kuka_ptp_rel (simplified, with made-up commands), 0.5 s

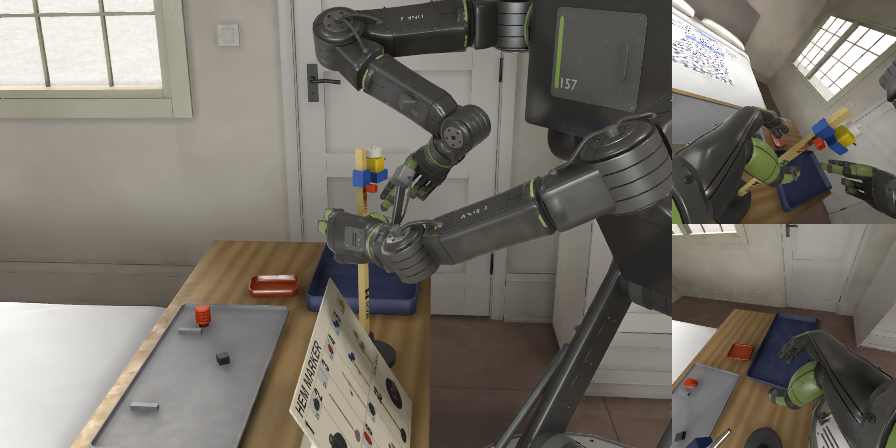R joints 87 36 -127 137 -108 111 76, 267 -280 246, 52 -35 -78, -66 -74 -12, 49, tips 15 15 125, 24 78 125, 7 78 125, -10 41 66, -21 39 60. L joints 72 8 -110 62 11 40 141, 412 -167 274, -70 -68 -23, -69 72 0, 54, tips 15 -13 124, 24 -81 125, 7 -81 125, -10 -41 66, -21 -39 59. Torso joints 427. Base. Camera 1097 786 712, -52 -78 -35, -83 56 -3

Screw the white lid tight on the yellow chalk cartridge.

R: PTP_REL {A1 18.12, A2 6.24, A3 2.57, A4 -1.07, A5 22.72, A6 -4.63, A7 -5.94}
L: PTP_REL {A1 0.04, A2 0.05, A3 0.12, A4 0.18, A5 -0.18, A6 -0.15, A7 0.16}
L: GRIP(53.4)
